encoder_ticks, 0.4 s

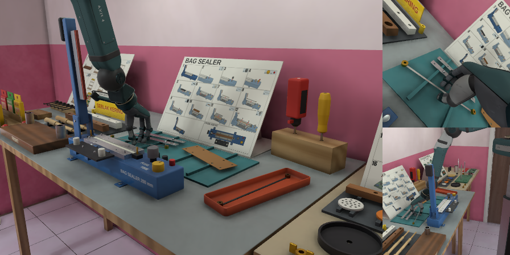R joints 38 93 72 -19 2, 521 -345 821, -2 4 -100, 77 -64 -4, 17, tips 15 30 124, 24 63 126, 6 63 125. Torso joints 934. Base. Camera -499 -459 1138, 96 -5 -26, -6 -100 -1
2486,3102,2862,1835,2070,17,15,30,124,24,63,126,6,63,125,934,0,0,2048

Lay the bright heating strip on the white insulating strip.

2486,3103,2861,1835,2069,7,15,34,124,24,57,126,6,58,125,934,0,0,2048
